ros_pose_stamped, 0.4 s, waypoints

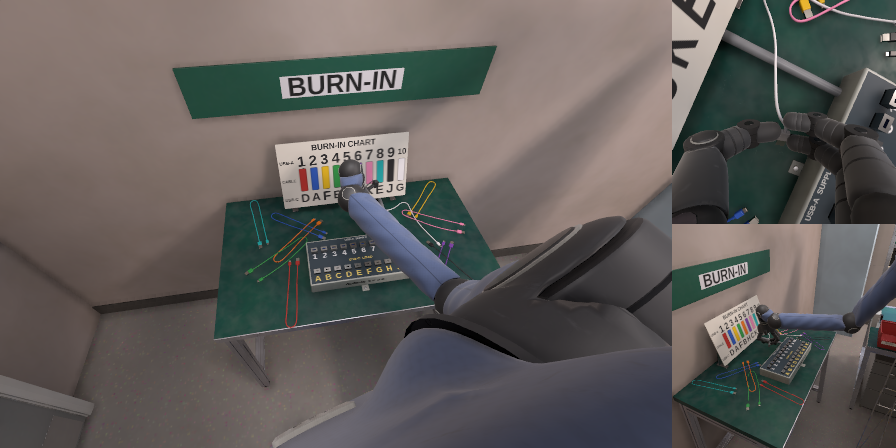R 680 -591 52, -12 -26 -96, -99 9 10, 4, tips 0 -15 159, 15 8 158, -15 14 161. Base. Head -35 50. Camera 119 -52 951, 52 -36 -77, -57 -82 0
pose: {position: {x: 0.6797, y: -0.5914, z: 0.0519}, orientation: {x: 0.673, y: -0.725, z: 0.055, w: 0.135}}
gripper: {position: 0.0040}
thumb: {thumb_x: 0.0000, thumb_y: -0.0151, thumb_z: 0.1590}
index: {index_x: 0.0152, index_y: 0.0083, index_z: 0.1583}
middle: {middle_x: -0.0152, middle_y: 0.0145, middle_z: 0.1611}
base: {forward: 0.0000, left: 0.0000, turn_left: 0.000}
head: {pan: -0.610, tilt: 0.874}

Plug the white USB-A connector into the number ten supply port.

pose: {position: {x: 0.6797, y: -0.5914, z: 0.0559}, orientation: {x: 0.673, y: -0.725, z: 0.062, w: 0.133}}
gripper: {position: 0.0000}
thumb: {thumb_x: 0.0000, thumb_y: -0.0072, thumb_z: 0.1544}
index: {index_x: 0.0152, index_y: 0.0049, index_z: 0.1563}
middle: {middle_x: -0.0152, middle_y: 0.0043, middle_z: 0.1560}
base: {forward: 0.0002, left: 0.0000, turn_left: 0.001}
head: {pan: -0.607, tilt: 0.873}
